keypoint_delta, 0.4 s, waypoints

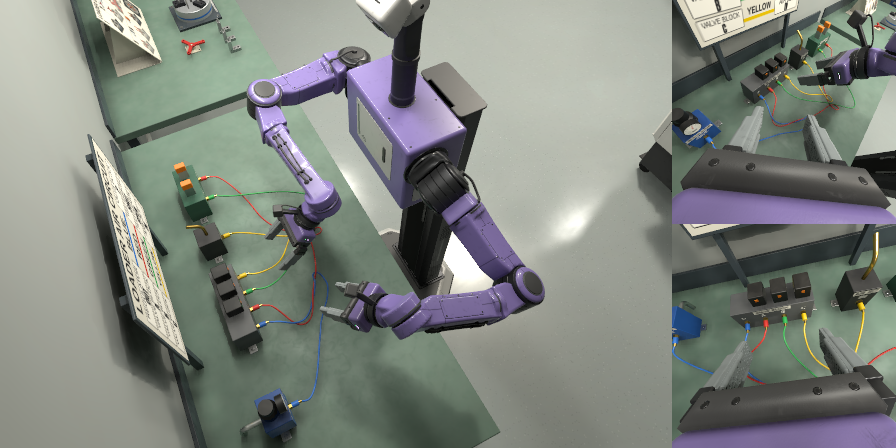R -216 1099 597, -65 70 -30, -42 0 91, 94. L -55 986 406, -70 59 41, 51 0 86, 57. Base. Camera 2155, -4 85 52, 100 5 0

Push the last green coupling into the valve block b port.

done
